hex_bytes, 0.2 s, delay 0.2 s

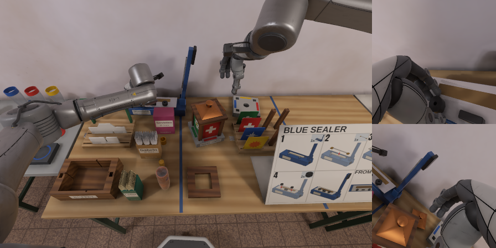R 136 331 445, 0 100 0, -15 0 99, 64, tips 12 11 134, 26 91 135, 7 91 136, -11 43 71. L -222 572 612, 2 100 0, 70 -1 -71, 31, tips 15 -27 134, 26 -74 135, 7 -74 135, -11 -44 71. Base. Head 2 50. Camera 655, 0 77 64, 100 0 0

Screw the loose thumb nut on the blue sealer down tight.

7F38008038008008006138008008008008008008008008008008008007F78057FD8087EE6A5DAA80E7AB80080085C8008008627FE800800800800800800800800
